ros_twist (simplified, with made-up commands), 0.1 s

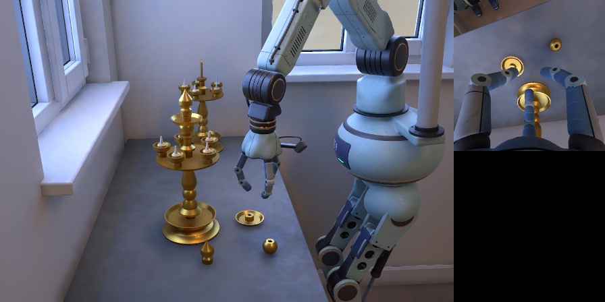R 393 366 135, 1 -2 -100, 72 69 -1, 44, tips 0 -30 146, 26 15 147, -26 15 147. Base. Camera 525 1345 648, -5 -92 -39, -100 5 -1

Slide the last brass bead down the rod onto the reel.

twist: {linear: {x: -0.035, y: 0.183, z: -0.149}, angular: {x: 0.00, y: 0.01, z: 0.20}}
gripper: {position: 0.043}
thumb: {thumb_x: 0.000, thumb_y: 0.000, thumb_z: 0.000}
index: {index_x: 0.000, index_y: 0.000, index_z: 0.000}
middle: {middle_x: 0.000, middle_y: 0.000, middle_z: 0.000}
cmd_vel: {linear: {x: 0.000, y: 0.000}, angular: {z: 0.00}}
